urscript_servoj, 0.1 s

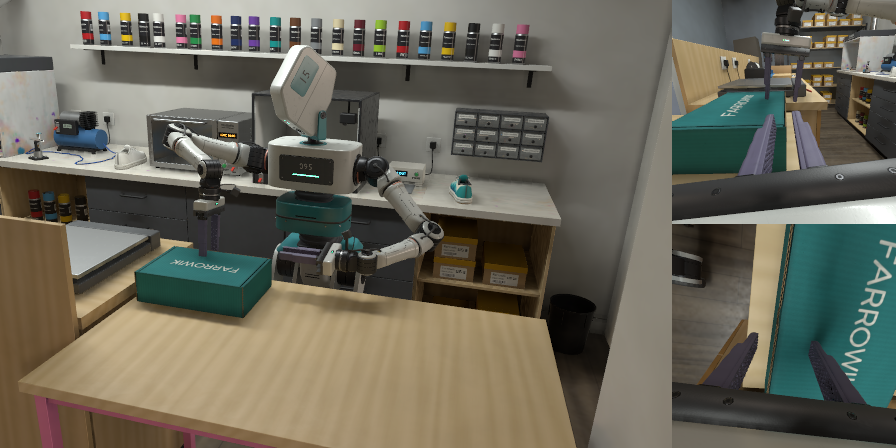R joints 116 43 -116 103 -78 75 -37, 486 -206 104, 12 1 -99, 99 5 12, 73. L joints 37 47 -49 93 -32 54 -85, 465 49 121, 5 -100 0, -99 -5 12, 24. Torso joints 329. Base. Camera 1939 621 747, -91 -26 -32, -28 96 4
servoj([2.0330, 0.7460, -2.0231, 1.8054, -1.3657, 1.3017, -0.6456]) # right
rq_move(109) # right
servoj([0.6448, 0.8201, -0.8638, 1.6148, -0.5622, 0.9412, -1.4847]) # left
rq_move(207) # left
set_torso([0.329])
set_base([0.000, 0.000, 0.0000])

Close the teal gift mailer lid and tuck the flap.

servoj([2.0315, 0.7452, -2.0226, 1.8022, -1.3627, 1.3030, -0.6489]) # right
set_base([0.000, 0.000, 0.0001])
